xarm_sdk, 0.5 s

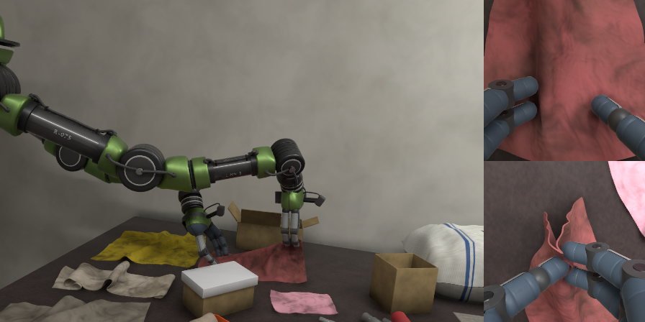R 764 -502 94, 2 -13 -99, -79 -61 6, 0, tips 0 -5 142, 12 6 144, -12 6 144. L 621 -366 20, 44 -33 -84, -73 -68 -11, 44, tips 0 31 145, 12 -30 147, -12 -31 147. Camera 80 -1264 444, 54 83 -14, 84 -54 8
right.set_servo_cartesian([764.0, -502.1, 94.2, 176.3, -6.6, -51.7])
right.set_gripper_position(0)
right.move_thumb(0.0, -5.1, 142.0)
right.move_index(11.5, 6.4, 144.4)
right.move_middle(-11.5, 6.4, 144.4)
left.set_servo_cartesian([621.4, -366.1, 20.4, -172.2, -32.2, -51.1])
left.set_gripper_position(300)
left.move_thumb(0.0, 31.4, 145.2)
left.move_index(11.5, -30.0, 146.7)
left.move_middle(-11.5, -30.5, 146.6)

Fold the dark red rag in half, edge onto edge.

right.set_servo_cartesian([764.6, -501.7, 93.9, 176.3, -6.6, -51.7])
right.move_thumb(0.0, 9.6, 134.1)
right.move_index(11.5, -5.8, 138.3)
right.move_middle(-11.5, -5.7, 139.0)
left.set_servo_cartesian([621.5, -363.8, 15.0, -170.1, -31.3, -52.0])
left.set_gripper_position(66)
left.move_thumb(0.0, 10.8, 139.3)
left.move_index(11.5, -13.5, 142.9)
left.move_middle(-11.5, -13.7, 142.8)
